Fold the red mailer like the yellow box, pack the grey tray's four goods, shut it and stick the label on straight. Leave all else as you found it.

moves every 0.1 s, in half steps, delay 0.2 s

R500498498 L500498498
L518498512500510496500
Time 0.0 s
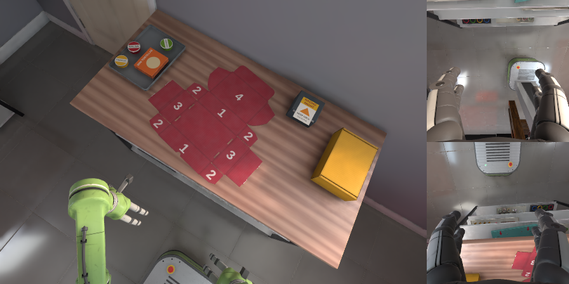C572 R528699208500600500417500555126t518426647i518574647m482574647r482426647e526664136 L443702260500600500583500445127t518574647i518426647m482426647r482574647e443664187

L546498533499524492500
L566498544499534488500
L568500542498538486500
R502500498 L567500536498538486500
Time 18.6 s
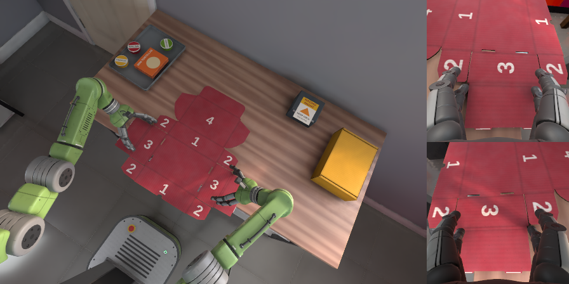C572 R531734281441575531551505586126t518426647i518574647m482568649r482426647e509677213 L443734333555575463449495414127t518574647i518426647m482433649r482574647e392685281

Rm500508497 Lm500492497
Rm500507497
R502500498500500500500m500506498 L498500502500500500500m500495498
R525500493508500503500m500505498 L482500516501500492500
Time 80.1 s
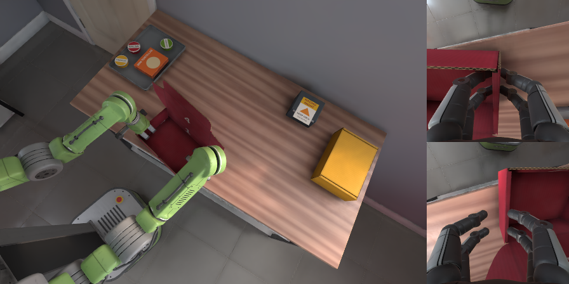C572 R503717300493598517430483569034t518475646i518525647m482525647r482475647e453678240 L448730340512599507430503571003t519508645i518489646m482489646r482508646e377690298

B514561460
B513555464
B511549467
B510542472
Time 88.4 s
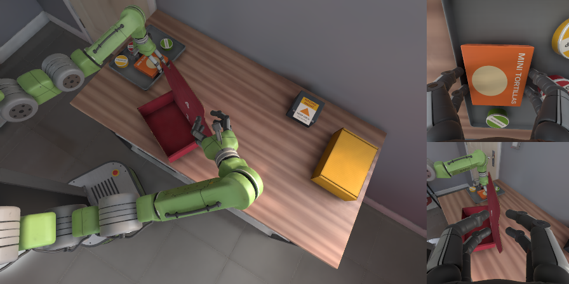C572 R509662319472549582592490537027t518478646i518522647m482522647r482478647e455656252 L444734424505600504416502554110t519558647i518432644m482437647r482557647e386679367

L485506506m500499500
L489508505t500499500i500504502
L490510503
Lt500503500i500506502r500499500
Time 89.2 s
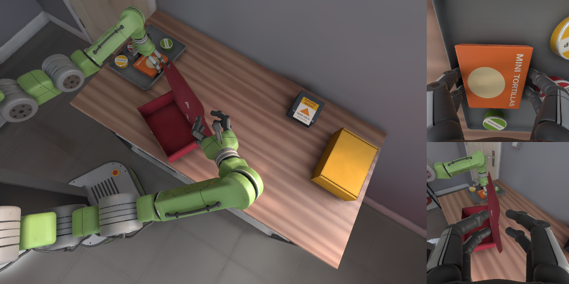C572 R509662319472549583592490537027t518478646i518522647m482522647r482478647e455656252 L443736425505600505416501554104t519557647i518437646m482437647r482554647e386680367

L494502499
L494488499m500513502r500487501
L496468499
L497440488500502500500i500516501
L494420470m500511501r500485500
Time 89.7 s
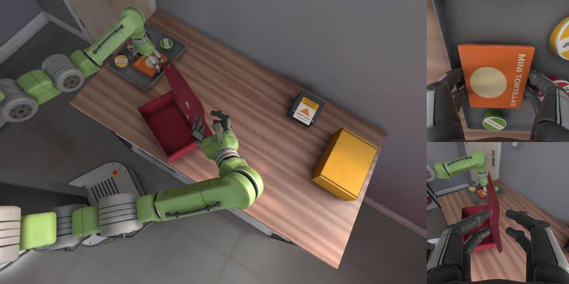C572 R509662319472549582592490537027t518478646i518522647m482522647r482478647e455656252 L442735425504600505416501554100t519556648i518440647m482440648r482555647e386679367

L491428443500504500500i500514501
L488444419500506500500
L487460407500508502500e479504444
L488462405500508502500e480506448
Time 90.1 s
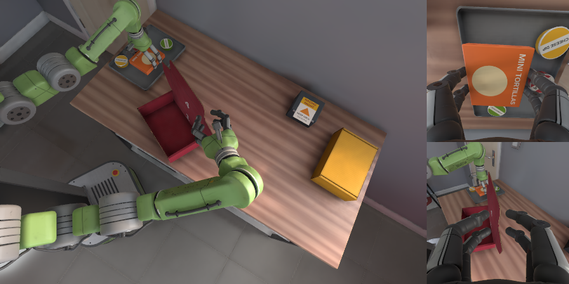C572 R509662319472549582592490537027t518478646i518522647m482522647r482478647e455656252 L441722417505600505417501556100t519556648i518441647m482440648r482555647e383676360

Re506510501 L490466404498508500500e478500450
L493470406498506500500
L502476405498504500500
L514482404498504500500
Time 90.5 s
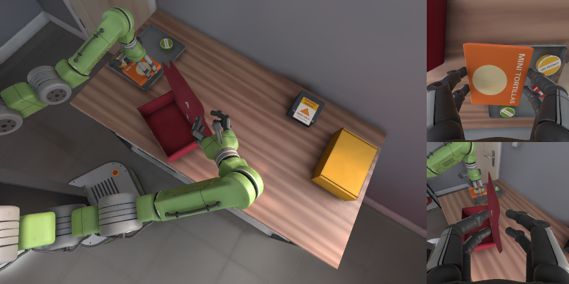C572 R509662319472549582592490537027t518478646i518522647m482522647r482478647e455657252 L439715398505600506420500560100t519556648i518441647m482439648r482555647e377677348

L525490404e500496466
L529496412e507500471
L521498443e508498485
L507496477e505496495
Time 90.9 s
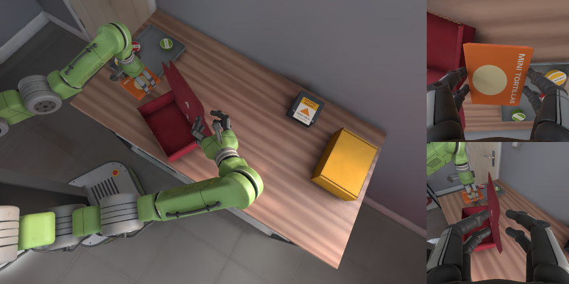C572 R509662319472549582592490537027t518478646i518522647m482522647r482478647e456658252 L442712379505600506421500562100t519556648i518441647m482439648r482555647e375677340

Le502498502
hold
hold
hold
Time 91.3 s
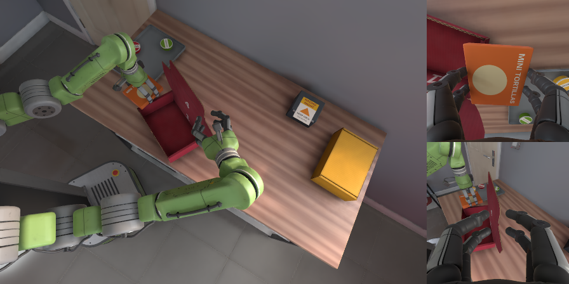C572 R509662319472549582592490537027t518478646i518522647m482522647r482478647e456657252 L444712374505600505421500562100t519556648i518441647m482439648r482555647e376676339

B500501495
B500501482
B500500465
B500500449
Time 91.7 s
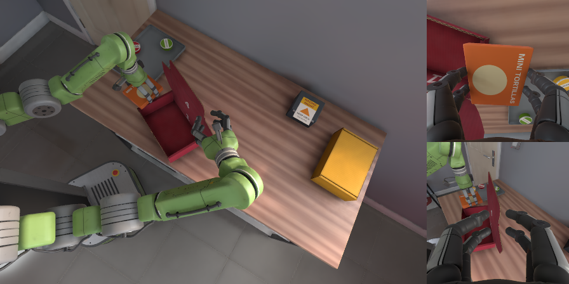C572 R510662318473549583593490536027t518478646i518522647m482522647r482478647e455657251 L445712373505600505422501563100t519556648i518441647m482439648r482555647e377676339

B500500438
B500500432
B500499434
B500500442
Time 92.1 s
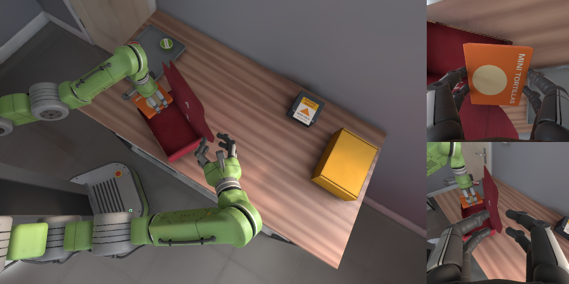C572 R515662293486549586597490522027t518478646i518522647m482522647r482478647e450657234 L459712358505600504432501574100t519556648i518441647m482439648r482555647e388676334

B500500457
B500500475
hold
hold
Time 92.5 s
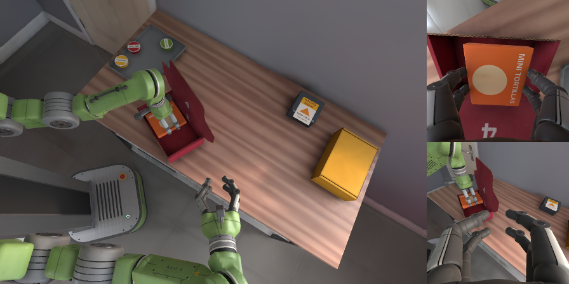C572 R516662268499549587599490507027t518478646i518522647m482522647r482478647e444657221 L471712340506600504444500583100t519556648i518441647m482439648r482555647e396676329

hold
hold
hold
hold
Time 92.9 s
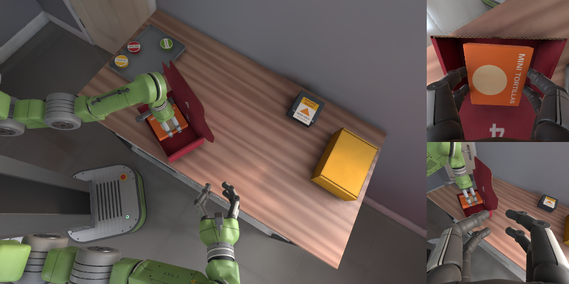C572 R516662268499549587599490506027t518478646i518522647m482522647r482478647e444657221 L472712340506600503445501583100t519556648i518441647m482439648r482555647e396676329

L507506509
L516522518
L514556516
L505586507
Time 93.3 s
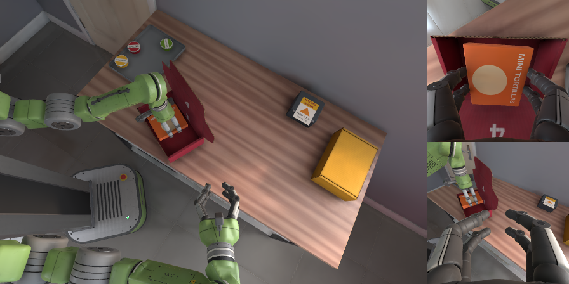C572 R516662267499549587599490506027t518478646i518522647m482522647r482478647e444657221 L473713341506600504445500583100t519556648i518441647m482439648r482555647e397677330

L498590500
L496572499
L496546499
L496526500
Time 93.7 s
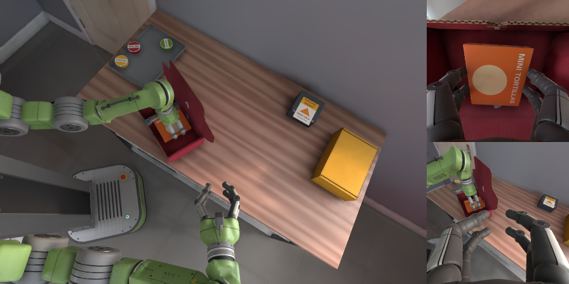C572 R516662268499549587599490506027t518478646i518522647m482522647r482478647e444657221 L474729342505600503445500583100t519556648i518441647m482439648r482555647e396687330

L498508500
hold
hold
L498502500t500494500i500510501m500508501r500489501
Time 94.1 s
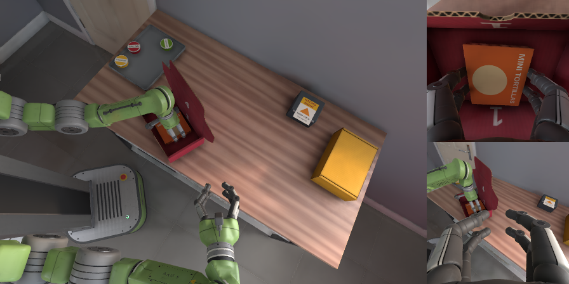C572 R516662267499549587599490506027t518478646i518522647m482522647r482478647e444657221 L474734342506600503445500583100t519556647i518441647m482439648r482555647e396689330

Lt500498500i500503500m500503500r500496500
Lt500501500i500499500m500499500r500501500
Lt500501500i500499500m500499500r500501500
Lt500502500i500499500m500498500r500502500
Lt500502500i500498500m500498500r500502500
Lt500506500i500495500m500495500r500507500
Lt500506500r500508500
Lm500498500r500506500
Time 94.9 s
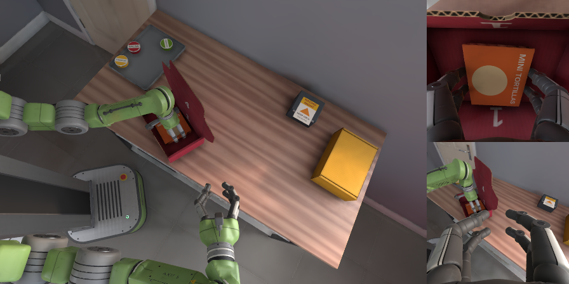C572 R516662267499549587599490506027t518478646i518522647m482522647r482478647e444657221 L474735342506600503445500583107t519560647i518438646m482436647r482558647e396689330

Lm500501500
Lm500502500
hold
L498490500
L498454500
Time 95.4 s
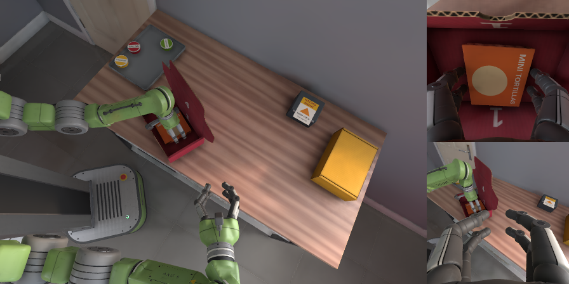C572 R516662267499549587599490506027t518478646i518522647m482522647r482478647e444657221 L474735342506600503445501583116t519565647i518434646m482434647r482565647e396689330

L496414502
L488396514502500498500
L478404531501500496500t500498500i500504501m500501500r500498500
L461440559501498494500t500492500i500509501m500507500r500492500
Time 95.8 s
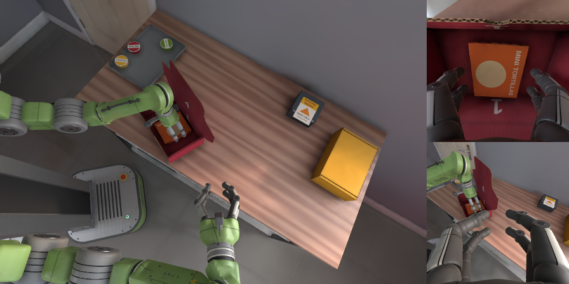C572 R516662267499549587599490506027t518478646i518522647m482522647r482478647e444657221 L474723343507600504445501583116t519565647i518434646m482434647r482565647e396682330

L448474583503498494500t500489499i500513500m500510499r500489499
L439496594503498494500i500511500m500510500r500489500
L437498596505498495500t500494500i500511500m500511500r500488500
L437500596506498497500t500496500i500512500m500512500r500487500
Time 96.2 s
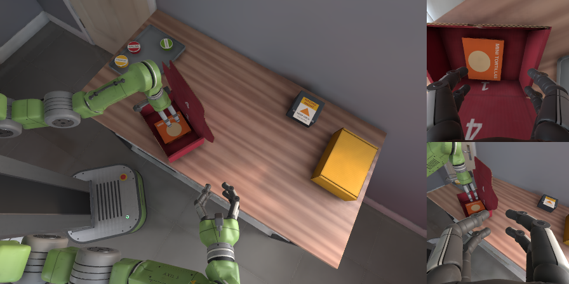C572 R516662267499549587599490506027t518478646i518522647m482522647r482478647e444657221 L466712356511599505444502583096t519556647i518444647m482443647r482556646e389680334

L439500594506498497500t500495500i500511500m500511500r500488500
L441500594506498497500t500493500i500504500m500504500r500495500
L441500596506498499500t500492500i500504500m500505500r500497500
L445498597t500492500
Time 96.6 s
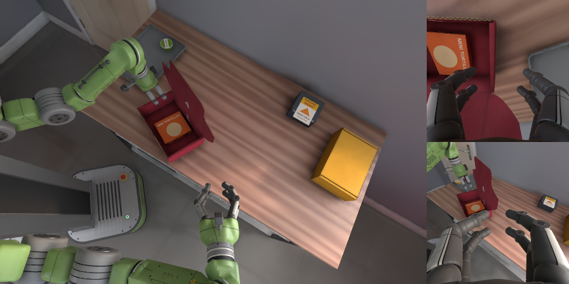C572 R516662267499549587599490506027t518478646i518522647m482522647r482478647e444657221 L454712376515599508443502582078t519550647i518457647m482455647r482543647e383683337

L458498600504498500500t500501500i500507499m500506499r500493499
L484502603500498504500t500499500i500501500m500502500r500499500
L515502605497498506500t500498500i500502500m500502500r500498500
L535502607495498507500t500492500i500506500m500507500r500494500
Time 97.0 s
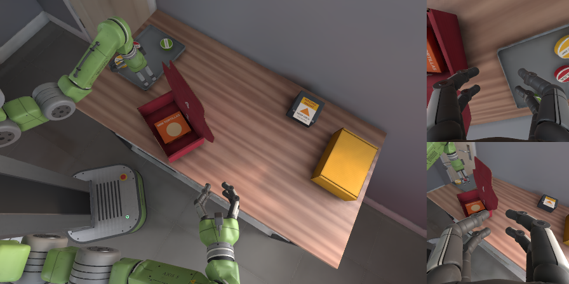C572 R516662267499549587599490506027t518478646i518522647m482522647r482478647e444657221 L444712397515598510442500582067t519544647i518461646m482460646r482539646e384683346

L541502606497498504500t500499500i500499500m500500499r500501500
L543500604500498502500t500499500m500498500r500503500
L541498602t500501500
L540498600504498498500
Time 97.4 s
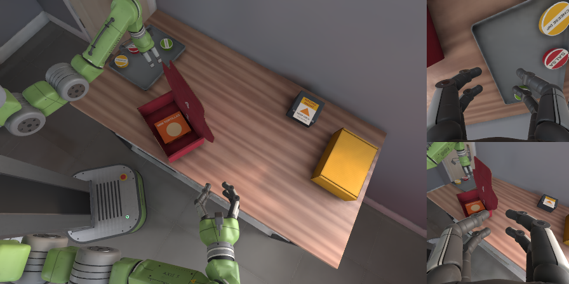C572 R516662268499549587599490506027t518478646i518522647m482522647r482478647e444657221 L451714419510599506442501581061t519540647i518463647m482463646r482537646e397675364

L538502600
L528514599503498496500i500499500
L513526593
L505520560
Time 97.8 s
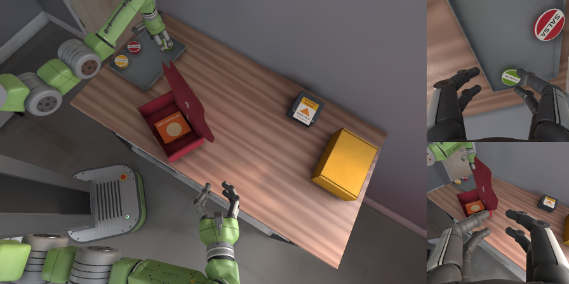C572 R516662268499549587599490506027t518478646i518522647m482522647r482478647e444657221 L459715440510599506441501581064t519540647i518460647m482460647r482540646e405666380

L503506522
hold
L501496494504500500500
L499496494
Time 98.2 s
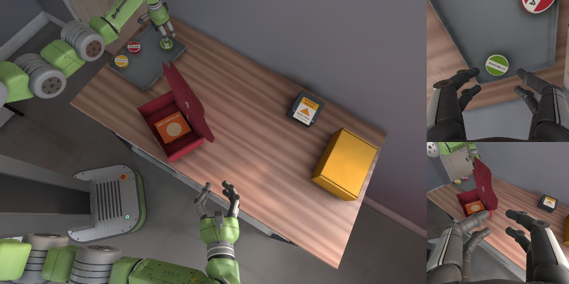C572 R516662268499549587599490506027t518478646i518522647m482522647r482478647e444657221 L461718451511599507440501580065t519540647i518460647m482460647r482540646e407662385

L500498496
hold
hold
hold
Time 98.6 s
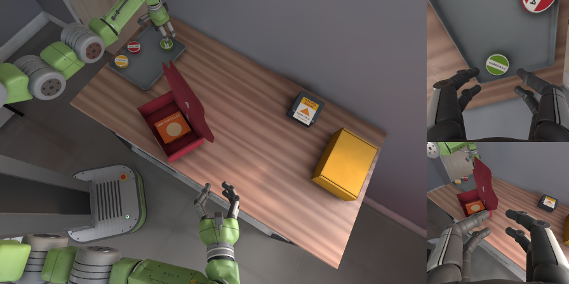C572 R516662268499549587599490506027t518478646i518522647m482522647r482478647e444657221 L461718451511599508440500580065t519540647i518460647m482460647r482540646e407663384

L497496494
hold
L497496494
hold
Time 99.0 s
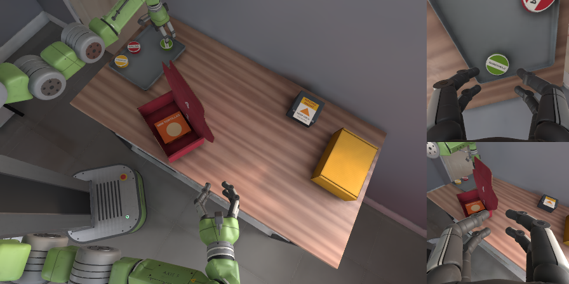C572 R516662268499549587599490506027t518478646i518522647m482522647r482478647e444657221 L461718451511599508440500580065t519540647i518460647m482460647r482540646e407663384

hold
hold
L498530496
L495564493500498500500
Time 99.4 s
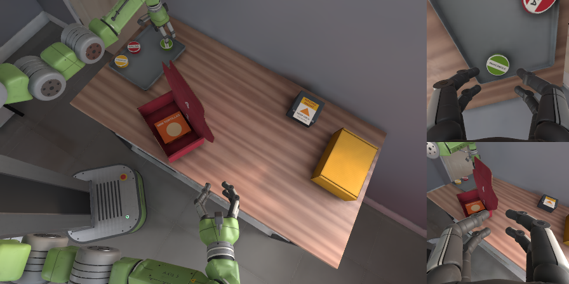C572 R516662268499549587599490506027t518478646i518522647m482522647r482478647e444657221 L461718450511599508440500580065t519540647i518460647m482460647r482540646e407663384

L495576493
L498562496
L498544498
L498528498
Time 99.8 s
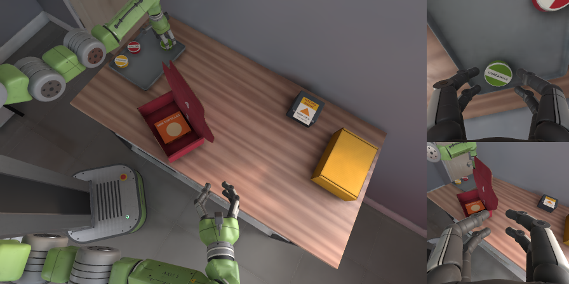C572 R516662268499549587599490506027t518478646i518522647m482522647r482478647e444657221 L460732450511599508440500580065t519540647i518460647m482460647r482540646e406669383

L498510498
L498502496
hold
Lt500497500i500503500m500503500r500497500
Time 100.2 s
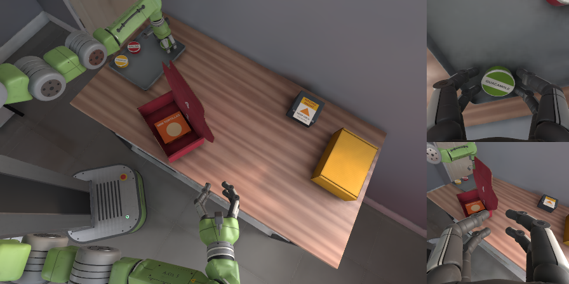C572 R516662268499549587599490506027t518478646i518522647m482522647r482478647e444657221 L460736450511599508440500580065t519540647i518460646m482460647r482540646e406670383

Lt500495500i500505500m500505500r500495500
Lt500495500m500505500
Lt500495500i500505500m500505500r500495500
Lt500495500i500505500m500505500r500495500
Lt500495500i500505500m500505500r500495500
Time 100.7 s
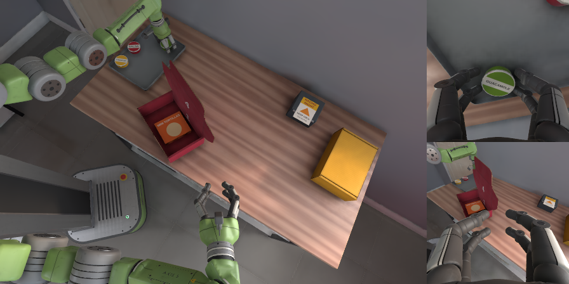C572 R516662268499549587599490506027t518478646i518522647m482522647r482478647e444657221 L460736450511599508440500580057t519535647i518463647m482464647r482536646e406670383

Lt500495500i500505500m500505500r500495500
Lt500495500i500505500m500505500r500495500
Lt500495500i500505500m500501500r500501500
Lt500495500i500505500r500501500
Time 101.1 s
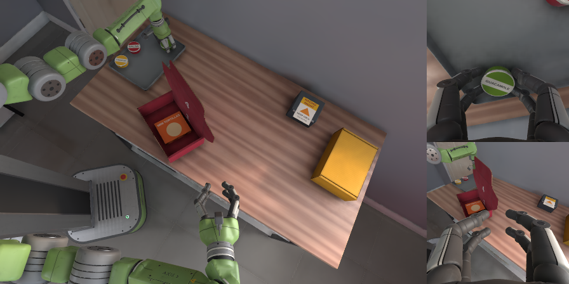C572 R516662268499549587599490506027t518478646i518522647m482522647r482478647e444657221 L460736450511599508440500580047t519529647i518467647m482469647r482532646e406670383

Lt500500499i500505500
Lt500501500i500505500m500501500
Li500505500
Li500505500
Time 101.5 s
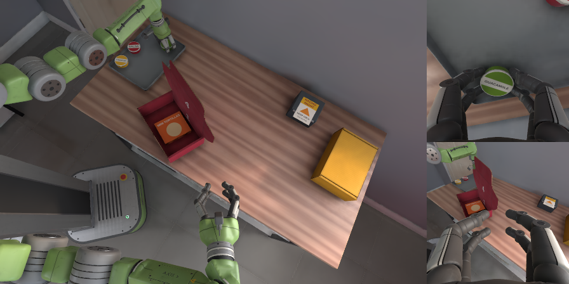C572 R516662268499549587599490506027t518478646i518522647m482522647r482478647e444657221 L460736450511599508440500580041t519527647i518470647m482468647r482532647e406670383

Li500506500
Lt500498499i500502499m500502499r500499500
Lt500494498i500507498m500507498r500493499
Lt500491498i500512497m500512497r500488498
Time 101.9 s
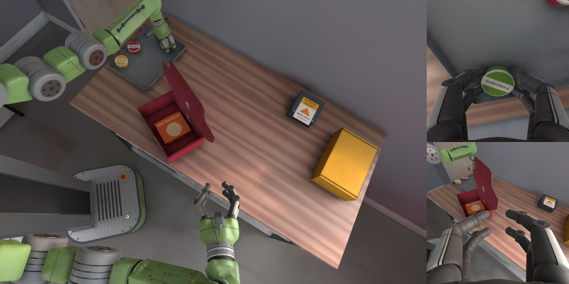C572 R516662268499549587599490506027t518478646i518522647m482522647r482478647e444657221 L460735450511599508440500580040t519528647i518472647m482469647r482532647e406670383

Lt500489497i500515496m500514497r500486497
Lr500489497
Lt500493498i500512497m500511498r500492498
Lt500494499i500510498m500508499r500494499
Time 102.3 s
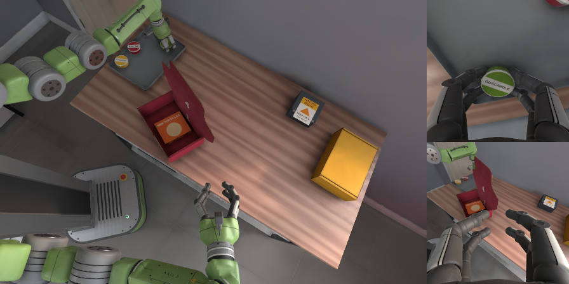C572 R516662268499549587599490506027t518478646i518522647m482522647r482478647e444657221 L460736450511599508440500580037t519526646i518474646m482471646r482529646e406670383

hold
L498496498
L498484498
L498464496
L497432488
L491412475
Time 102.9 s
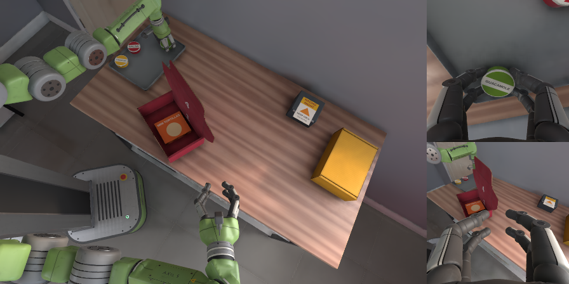C572 R516662268499549587599490506027t518478646i518522647m482522647r482478647e444657221 L460733450511599508440500580037t519526647i518474647m482471646r482529646e406670383

L481422444t499493498i500511497m500510498r500491498
L471450413500502500500t499492497i500512496m500511497r500490497
L465472393t500490497i500513496m500513497r500488497
L463480392498502500500r500489497
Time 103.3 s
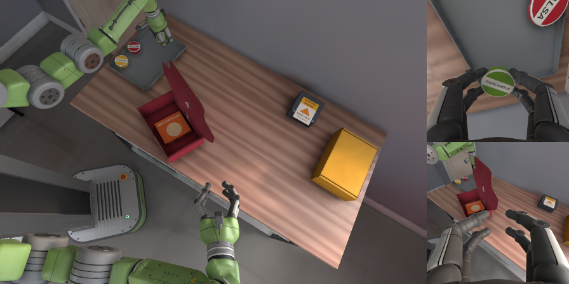C572 R516662268499549587599490506027t518478646i518522647m482522647r482478647e444657221 L457719440512599509440500580037t518526646i518474646m482471646r482529646e402672375

L463484392m500512497
L465486392496502500500
L465486392
L467486391498504502500
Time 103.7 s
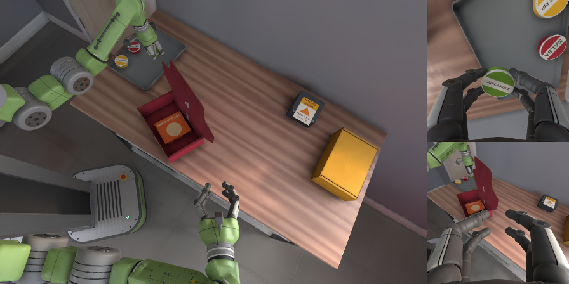C572 R516662268499549587599490506027t518478646i518522647m482522647r482478647e444657221 L450715418512599509441500581036t519526646i518474646m482471646r482529646e393679359

L478486390
L497488390
L525494394496502500500
L548498401
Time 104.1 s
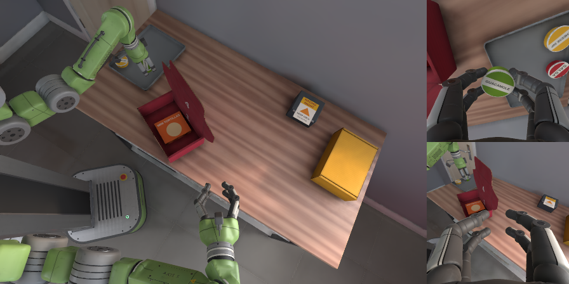C572 R516662268499549587599490506027t518478646i518522647m482522647r482478647e444657221 L445712396512599509442499582036t519526646i518474646m482472646r482529646e384680344

L563500408
L567498409498502500500
L567498409498504500500
L565498409
